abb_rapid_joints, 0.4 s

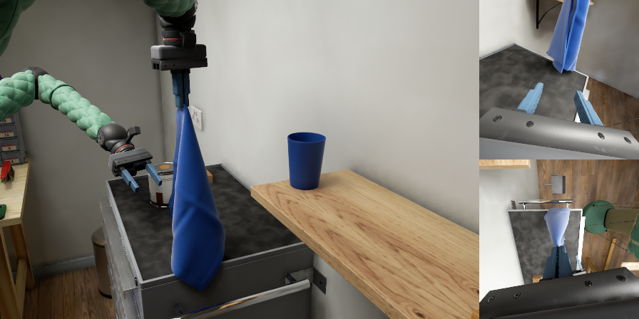R joints 145 31 -121 111 -47 79 140, 628 -64 1355, 0 -1 -100, -98 -22 0, 2. L joints 110 69 -121 139 -85 14 -11, 567 121 1099, 28 -85 -45, -95 -32 0, 61. Torso joints 705. Camera 387 -941 1529, 37 87 -33, 92 -40 -1
T_ROB_R: MoveAbsJ [144.7,30.9,-120.7,110.6,-47.0,79.4,140.1], vmax, fine, tool0;
T_ROB_R: g_MoveTo 2.4;
T_ROB_L: MoveAbsJ [110.1,68.5,-120.7,138.9,-84.5,13.6,-10.9], vmax, fine, tool0;
T_ROB_L: g_MoveTo 61.0;
Set_torso [704.6];

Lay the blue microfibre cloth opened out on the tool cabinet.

T_ROB_R: MoveAbsJ [145.0,30.7,-121.1,110.7,-46.8,79.1,140.1], vmax, fine, tool0;
T_ROB_R: g_MoveTo 0.0;
T_ROB_L: MoveAbsJ [99.5,65.6,-110.7,140.4,-119.1,17.5,24.5], vmax, fine, tool0;
T_ROB_L: g_MoveTo 54.9;
